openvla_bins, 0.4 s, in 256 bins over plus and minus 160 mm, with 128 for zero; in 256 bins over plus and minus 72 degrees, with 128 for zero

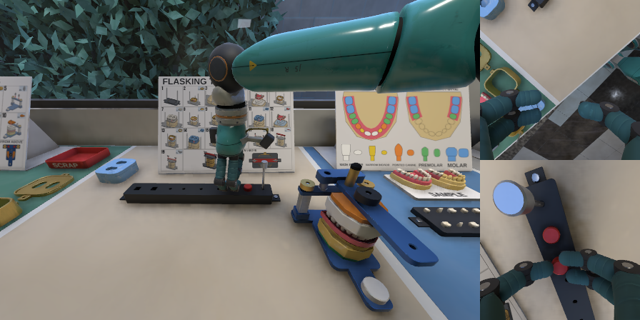R -15 56 376, 1 88 47, -26 46 -85, 9, tips 0 -16 130, 12 7 130, -12 14 131. L -356 -34 128, 1 88 47, 67 34 -66, 39, tips 0 28 129, 12 -28 130, -12 -28 130. Base. Head 0 28. Camera 1069, 0 -88 -47

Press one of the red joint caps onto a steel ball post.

144 72 91 128 153 142 0 128 129 128 128 128 128 128 127 127 128 128 128 128 128 128 79 128 128 128 128 128 128 128 128 128 128 128 128 128 128
